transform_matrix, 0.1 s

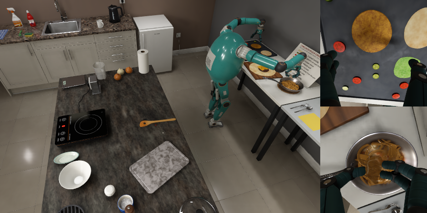R 504 -377 963, 1 1 -100, 94 -34 0, 28, tips 0 -23 129, 12 23 130, -12 19 131. L 544 413 975, 0 0 -100, 22 -98 0, 126, tips 0 84 140, 12 -82 141, -12 -83 142. Base. Camera -1049 -1829 2151, 11 71 -69, 99 -16 0
right matrix: 0.343 0.939 0.006 0.504 0.939 -0.343 0.013 -0.377 0.015 0.001 -1.000 0.963; gripper: 0.028; thumb: 0.000 -0.023 0.129; index: 0.012 0.023 0.130; middle: -0.012 0.019 0.131
left matrix: 0.976 0.217 0.000 0.544 0.217 -0.976 -0.002 0.413 0.000 0.002 -1.000 0.975; gripper: 0.126; thumb: 0.000 0.084 0.140; index: 0.012 -0.082 0.141; middle: -0.012 -0.083 0.142
base: 0.000 0.000 0.000

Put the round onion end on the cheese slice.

right matrix: 0.347 0.938 0.005 0.504 0.938 -0.347 0.009 -0.377 0.010 0.002 -1.000 0.963; gripper: 0.025; thumb: 0.000 -0.022 0.129; middle: -0.012 0.017 0.130
left matrix: 0.976 0.217 0.001 0.545 0.217 -0.976 -0.001 0.413 0.000 0.001 -1.000 0.975; index: 0.012 -0.083 0.141; middle: -0.012 -0.083 0.141
